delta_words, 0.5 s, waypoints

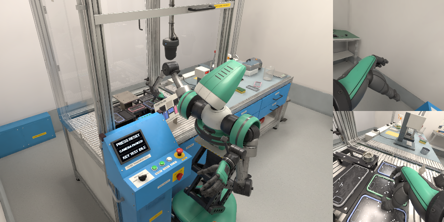R -77 1003 1891, -25 91 33, 75 -3 66, 42, tips 16 9 116, 15 87 117, 7 45 63, -10 43 56, -22 42 52. L 160 776 723, -86 50 -8, 0 16 99, 96, tips 15 12 123, 21 -106 124, 4 -106 125, -13 -107 122, -28 -104 102. Base. Camera 1093, 1 51 86, 100 -1 0

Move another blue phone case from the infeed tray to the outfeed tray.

R left 54 up 6 near 51 tipaway 1 cw 1 tipleft 3 open 2t499498502i500499503m500499510r500498508l501497507 L right 0 B500500500
